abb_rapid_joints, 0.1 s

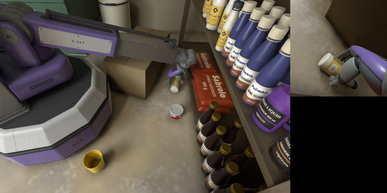R joints 29 71 275 18 -86 -157, 671 -287 46, 29 -15 -95, -48 83 -28, 63, tips 16 9 122, 21 88 123, 4 88 123, -12 90 120, -28 88 105. Torso joints 11. Camera 26 -725 749, 44 51 -74, 75 -66 0
MoveAbsJ [28.5,71.4,275.0,18.0,-85.7,-157.0], vmax, fine, tool0;
g_MoveTo 63.4;
Set_thumb [15.5,9.5,122.3];
Set_index [20.9,88.1,122.9];
Set_middle [4.1,87.5,123.0];
Set_ring [-12.4,89.5,119.7];
Set_little [-27.6,88.2,104.5];
Set_torso [10.9];

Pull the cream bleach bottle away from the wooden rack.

MoveAbsJ [28.6,70.2,292.7,18.2,-85.6,-157.2], vmax, fine, tool0;
g_MoveTo 60.7;
Set_thumb [15.4,10.1,122.5];
Set_index [20.9,85.2,123.3];
Set_middle [4.1,85.0,123.0];
Set_ring [-12.4,85.5,119.7];
Set_little [-28.1,87.0,104.6];
